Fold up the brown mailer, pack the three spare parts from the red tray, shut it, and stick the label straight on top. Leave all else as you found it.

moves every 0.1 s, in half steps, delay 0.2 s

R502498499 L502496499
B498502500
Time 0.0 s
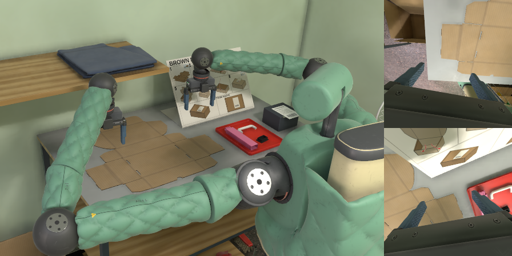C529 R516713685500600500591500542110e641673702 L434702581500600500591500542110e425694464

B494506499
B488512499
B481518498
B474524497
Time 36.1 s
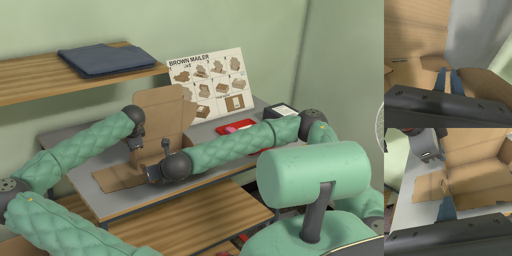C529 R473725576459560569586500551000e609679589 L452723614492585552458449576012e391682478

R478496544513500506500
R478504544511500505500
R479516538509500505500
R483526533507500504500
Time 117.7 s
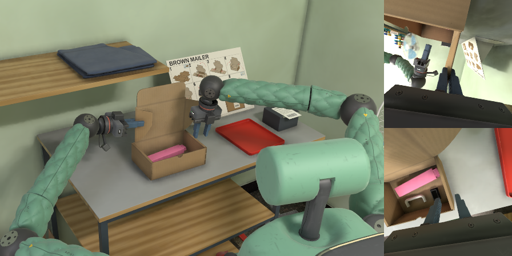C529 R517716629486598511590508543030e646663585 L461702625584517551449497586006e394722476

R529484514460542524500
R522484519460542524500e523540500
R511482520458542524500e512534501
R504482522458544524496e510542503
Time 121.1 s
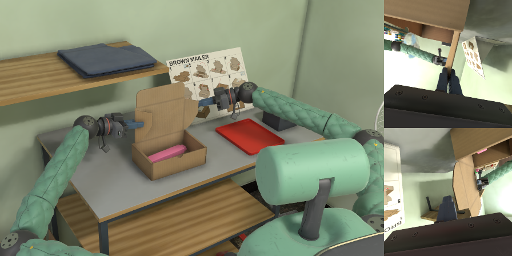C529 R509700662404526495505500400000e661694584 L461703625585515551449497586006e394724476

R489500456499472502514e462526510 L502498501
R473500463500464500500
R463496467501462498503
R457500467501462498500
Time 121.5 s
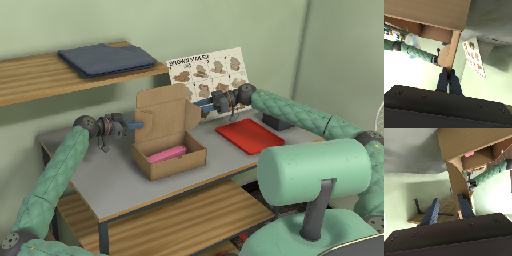C529 R508699653405525482519502402043e661695584 L461703625585516550450497587006e394724476

R453494468500466500484
R446494470500466500500
R449494475500472500469
R465496484502482501500
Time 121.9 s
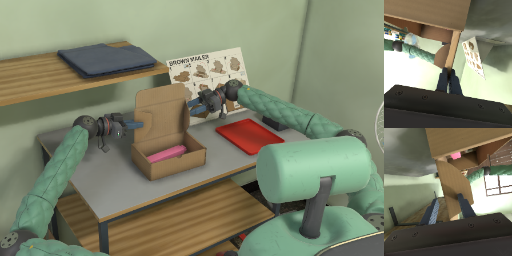C529 R501700648412526460542502409046e646697588 L461703625585516550449497586006e394723475

R484496491501492502484
R498496501501500502500
hold
hold
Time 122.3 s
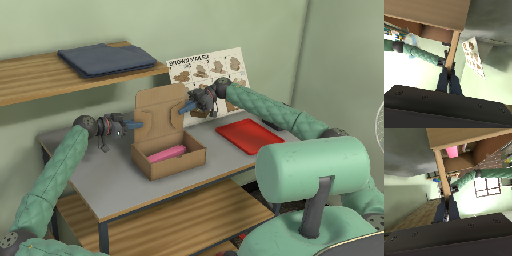C529 R494699645419526448554503416006e634697589 L461703625585516550449497586006e394723475

hold
hold
R504498487512502508500 L509498490512498508500
R510500478525502515500 L516498481525500515500
R516502473530502519500 L519500478530500519500
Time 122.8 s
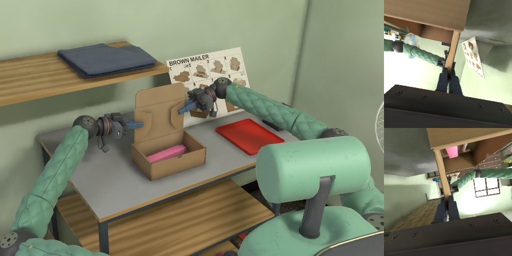C529 R494699645419526448555503416006e633697590 L461703625585516551449497586006e394723475

R515504475530502519500 L518502480530500519500
R513506475530502521500 L518506480530500519500
R513508475530500521500 L518506480530498519500
R513510475530500521500 L518508480530500519500
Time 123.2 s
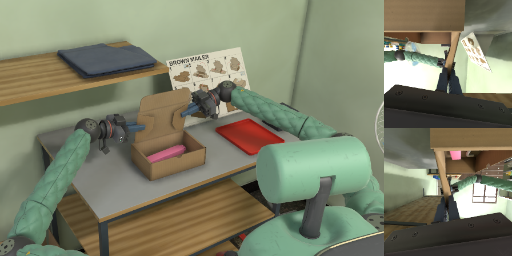C529 R496700641415526453553526419006e642701588 L463704621583516554451474583006e392726471

R513510477528502520500e521534491 L518508480530500519500e504524493
R513512477530502521500 L517510482530500519500
R512512478530500521500 L516510481530500519500
R510516478528500520500 L515514483530500519500
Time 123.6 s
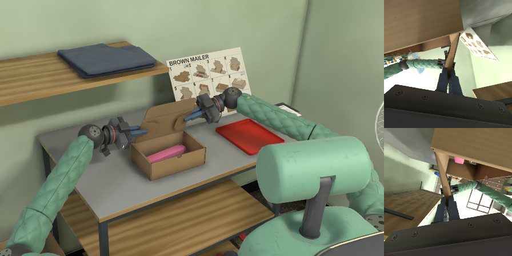C529 R499702636412524458548547426006e651707586 L465705618581515557455453576006e391730467

R510518480528500520500 L514516485530500519500
R509518482528502520500 L514516485530500519500
R509518482526500520500 L512516487528500518512
R505510489517500513500 L511508491520500512500
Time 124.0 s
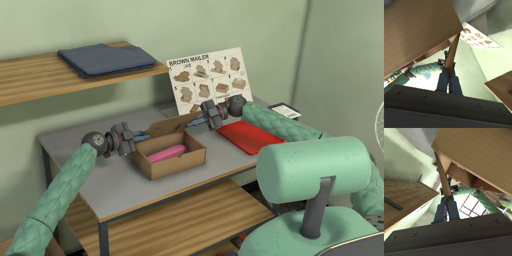C529 R502706632409520463539571441006e657715583 L468709614578513561464430561006e392735463

hold
R499498498 L504498499
R499498498499500502500 L497498497500500500507
L483498487
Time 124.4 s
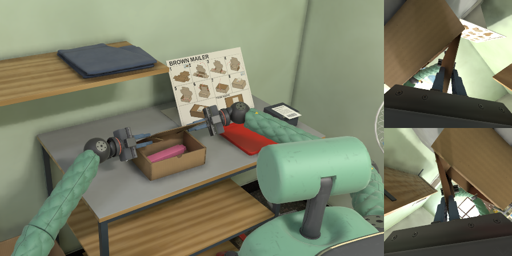C529 R503709630408517466533581451006e659720581 L469711612577512563471419551018e392739461

L463496475e493504479
L449496465e490504470
L450492463499500502495e488498470
L476476475498496514500e480464484
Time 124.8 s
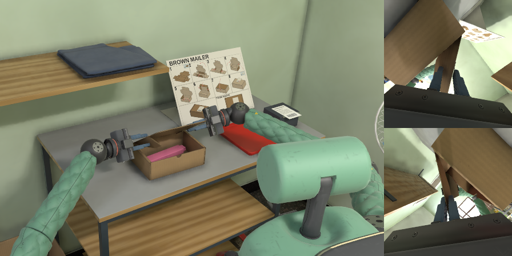C529 R503709630407516466532581451006e659721581 L465712609577512563471419551025e391739457

L508454486499490527489
L524440490499486535500
L525442490496486536496
L529448493496486536500
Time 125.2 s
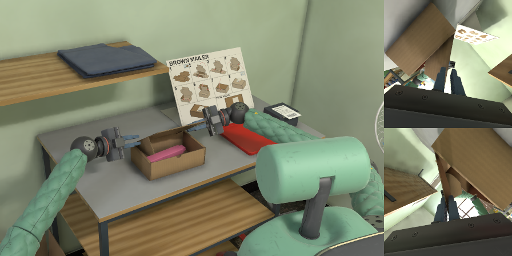C529 R503709630408517466533581451006e659720581 L460707604573520565477417551014e385731452

L534456497496486536500
L541464501494488536500
L545472504492490535500
L548476507494488538500
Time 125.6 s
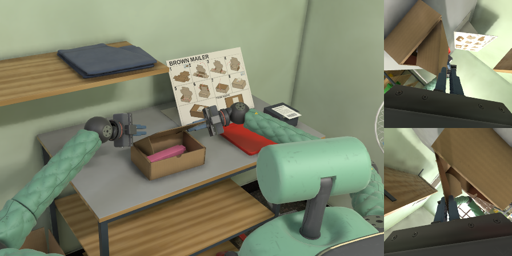C529 R503709630408517466533581451006e659721581 L466697603558539572494414551010e382711454

L552476508494488538497
L550478506494488536500e529442568
L552478506494488536492
L550478506494490536500
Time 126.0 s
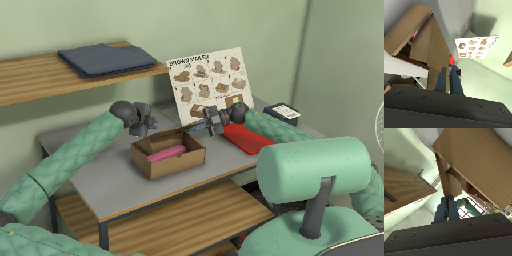C529 R503709630408516466533581451006e659721581 L474692605542554573510417555010e385698466

L552480506494490536500
L560484508494488536500
L570492511494488536500e565446588
L583506517493490533500e576446594
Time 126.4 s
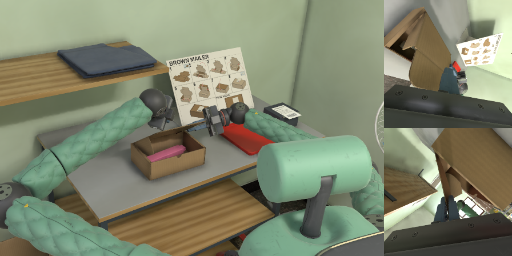C529 R503709630407516466532581451006e659720581 L486688607517566573529426561000e392685480

L589516516493490531500
L565530497497494518500
L536542477500498506500
L510552472
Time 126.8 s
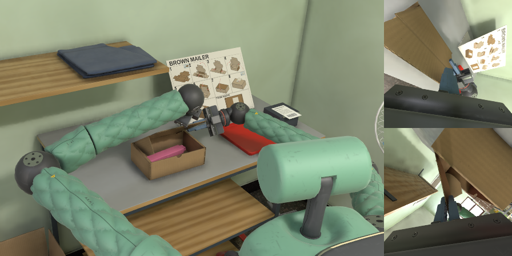C529 R503709630407516466532581451006e659721581 L503689610494571570541438567000e407672499

L506558477e496536501
L502562492e496538501
L496562505e499544504
L486560521e499546504
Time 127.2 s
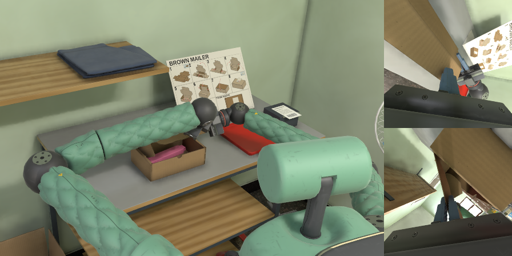C529 R503710629408517465533582453006e659721581 L508700607490570571542438567000e408676501

L480548528e498538501
L482532520
hold
hold
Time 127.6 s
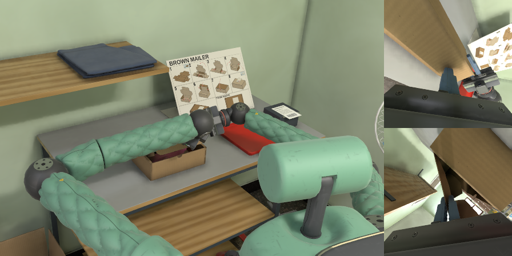C529 R504710630408517466533581452005e659720581 L507711611491570571542439567000e408683501

hold
R503502490506498508500 L494508500
R504510487513498512500 L492516500
R504516487517498513500 L494520498500502500500
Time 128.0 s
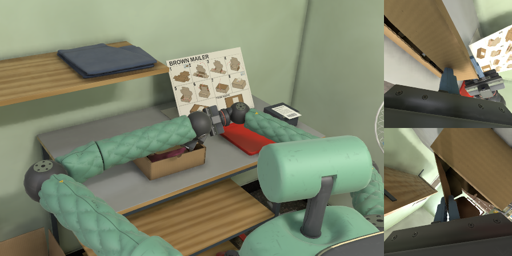C529 R503709630407517466532581452005e659720581 L506712612491570570542439567000e408684501

R504516487517498513500 L497516495
R504514487517498513500e494536492 L500508494
R503512488516498511500 L500500494
R503510488514498510500 L500496494
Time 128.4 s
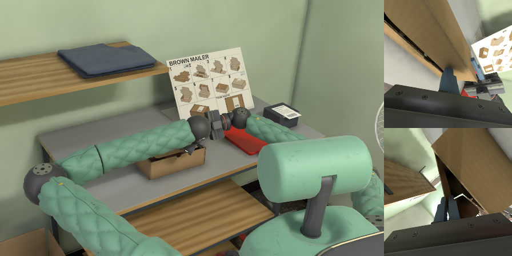C529 R504712629406514468526588460006e661726579 L505716611491571570543439567000e407686501

R503514490512498510500 L500490492
R502512492509498507500 L499472487501500498500e499488498
L495456482
L477442487
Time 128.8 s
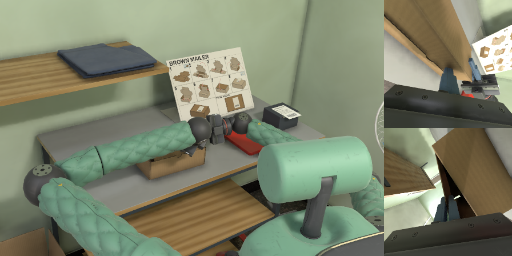C529 R505714628405510470519594470006e662731577 L506717610491571570543439567000e407686500

L459444499
L444464514
R499498498 L444492524e484504481
L457520521
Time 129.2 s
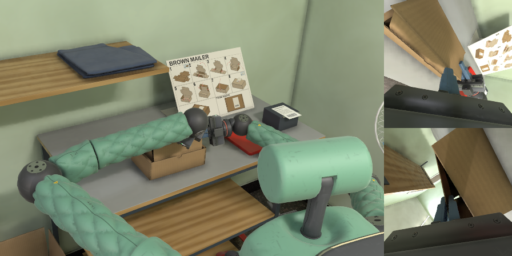C529 R505715627405509469518595473006e662732577 L502707608492571570543439567000e404681497

L474530511
L489522503
hold
hold
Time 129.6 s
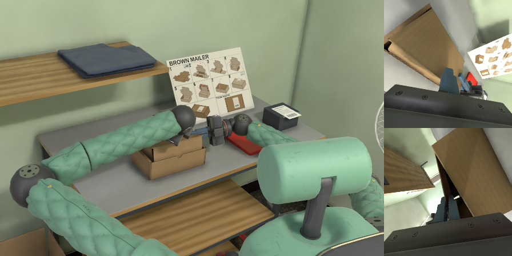C529 R505715627405509469518595473006e662732577 L493708612492571570543439567000e401683493

hold
R499492498498498501510
R502488501
R522488512
R545492525
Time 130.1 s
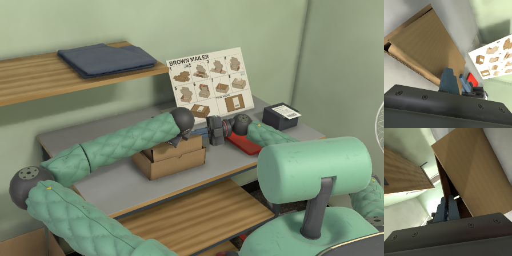C529 R505716627405510470519595474006e662731577 L492710613492571570543439566000e401684493

R555494532e514500494
R559492533501502498504 L501502496
R571484536505514483500 L503516490
R584472542509528469506 L504532485
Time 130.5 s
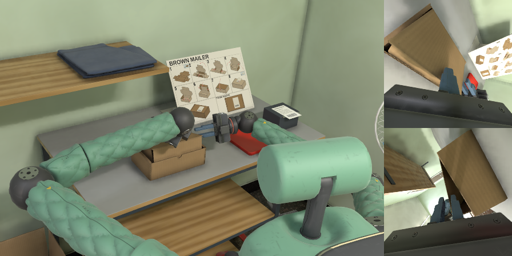C529 R513715632405509469518594473016e666731576 L492710613492571570543439566000e401683493

R595462545511534461500 L505536483
R596466543509534461500e573396485 L504534487
R595470545506536464500 L502530492
R597474546505536466500 L497522497500502500500
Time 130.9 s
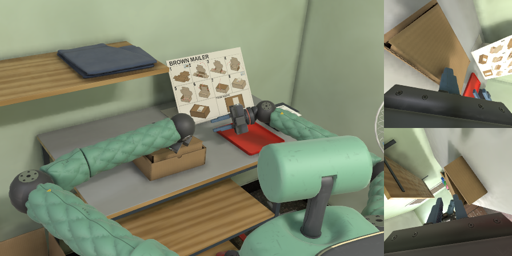C529 R530710641405528486531591473026e681716573 L493716611492571570543439567000e400687492

R600480544505534468500e521464493 L489488501499508496500e494498492
R604482545504536470500e539444478 L478456506496516491500
R602490543503536474500e542436474 L464456511496530484500
R606488544504536476500e538456475 L453476512495542480500
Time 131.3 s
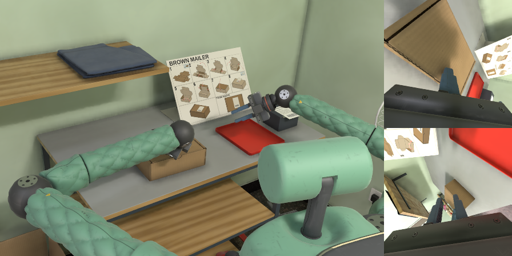C529 R552705652415552511546582466026e695700567 L493719610494571570544438566000e399689491

R604500543504534478500e529480477 L442486515494546476500e479516471
R604506545505534483500e527484478 L443486517494546476500e480534467
R606512546508536486500 L444486516495546474500
R606514544510536488500 L442486513495548474500
